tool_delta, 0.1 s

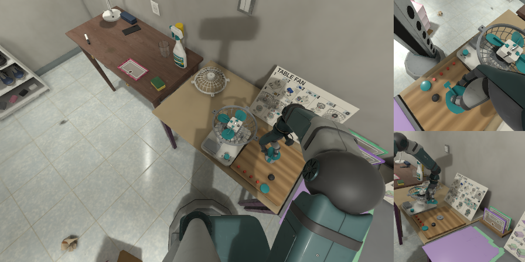R 347 713 214, 43 75 -51, -73 62 29, 5, tips 16 34 124, 21 57 124, 5 51 125. Base. Head 90 65. Camera 884, 0 91 42, 100 0 0

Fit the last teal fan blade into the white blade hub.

R489509465499516528495t501510497i500496499m500494497 B500500500
